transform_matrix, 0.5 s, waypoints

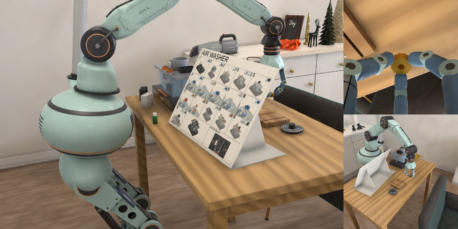R 591 -125 77, 1 0 -100, 84 55 1, 23, tips 0 -18 147, 16 10 147, -18 11 147. Base. Camera -182 -1335 496, 28 90 -34, 95 -31 -4
matrix: -0.548 0.836 0.011 0.591 0.837 0.548 -0.001 -0.125 -0.007 0.009 -1.000 0.077; gripper: 0.023; thumb: 0.000 -0.018 0.147; index: 0.016 0.010 0.147; middle: -0.018 0.011 0.147
base: 0.000 0.000 0.000

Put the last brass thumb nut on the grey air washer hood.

matrix: -0.990 0.138 -0.002 0.497 0.138 0.990 0.000 -0.061 0.002 0.000 -1.000 0.135; gripper: 0.008; thumb: 0.000 -0.010 0.144; index: 0.008 0.004 0.143; middle: -0.008 0.005 0.143
